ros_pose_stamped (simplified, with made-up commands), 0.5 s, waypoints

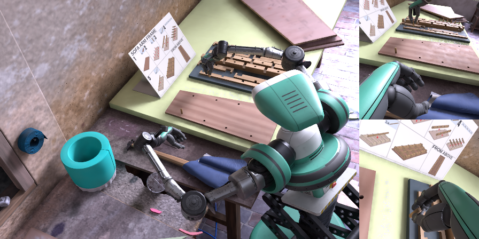R 767 -148 148, 0 -1 -100, 99 -10 0, 1, tips 15 40 124, 24 57 126, 6 54 125, -10 41 59, -22 41 54. L 499 295 171, -48 -46 -75, -70 71 1, 31, tips 15 -24 124, 22 -70 126, 4 -70 125, -13 -71 121, -27 -72 109. Base. Camera -406 944 1445, 57 -41 -71, -68 -73 -12
right_pose: {position: {x: 0.7669, y: -0.1482, z: 0.1480}, orientation: {x: 0.742, y: 0.670, z: -0.004, w: 0.004}}
right_gripper: {position: 0.0010}
right_thumb: {thumb_x: 0.0149, thumb_y: 0.0397, thumb_z: 0.1242}
right_index: {index_x: 0.0235, index_y: 0.0574, index_z: 0.1258}
right_middle: {middle_x: 0.0063, middle_y: 0.0540, middle_z: 0.1251}
right_ring: {ring_x: -0.0098, ring_y: 0.0413, ring_z: 0.0595}
right_little: {little_x: -0.0218, little_y: 0.0412, little_z: 0.0539}
left_pose: {position: {x: 0.4991, y: 0.2946, z: 0.1714}, orientation: {x: 0.356, y: -0.865, z: 0.130, w: 0.330}}
left_gripper: {position: 0.0312}
left_thumb: {thumb_x: 0.0148, thumb_y: -0.0237, thumb_z: 0.1244}
left_index: {index_x: 0.0215, index_y: -0.0695, index_z: 0.1259}
left_middle: {middle_x: 0.0036, middle_y: -0.0702, middle_z: 0.1251}
left_ring: {ring_x: -0.0130, ring_y: -0.0706, ring_z: 0.1212}
left_little: {little_x: -0.0271, little_y: -0.0724, little_z: 0.1090}
base: {forward: 0.0000, left: 0.0000, turn_left: 0.000}

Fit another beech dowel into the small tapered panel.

right_pose: {position: {x: 0.7777, y: -0.0341, z: 0.1235}, orientation: {x: 0.689, y: 0.725, z: -0.002, w: 0.003}}
right_gripper: {position: 0.0000}
right_thumb: {thumb_x: 0.0151, thumb_y: 0.0454, thumb_z: 0.1223}
right_index: {index_x: 0.0229, index_y: 0.0531, index_z: 0.1246}
right_middle: {middle_x: 0.0062, middle_y: 0.0525, middle_z: 0.1246}
right_ring: {ring_x: -0.0098, ring_y: 0.0423, ring_z: 0.0585}
right_little: {little_x: -0.0215, little_y: 0.0412, little_z: 0.0538}
left_pose: {position: {x: 0.4993, y: 0.2951, z: 0.1713}, orientation: {x: 0.356, y: -0.865, z: 0.130, w: 0.330}}
left_gripper: {position: 0.0315}
left_thumb: {thumb_x: 0.0149, thumb_y: -0.0239, thumb_z: 0.1244}
left_index: {index_x: 0.0210, index_y: -0.0696, index_z: 0.1254}
left_middle: {middle_x: 0.0042, middle_y: -0.0699, middle_z: 0.1256}
left_ring: {ring_x: -0.0130, ring_y: -0.0715, ring_z: 0.1212}
left_little: {little_x: -0.0272, little_y: -0.0727, little_z: 0.1090}
base: {forward: -0.0001, left: -0.0002, turn_left: 0.000}
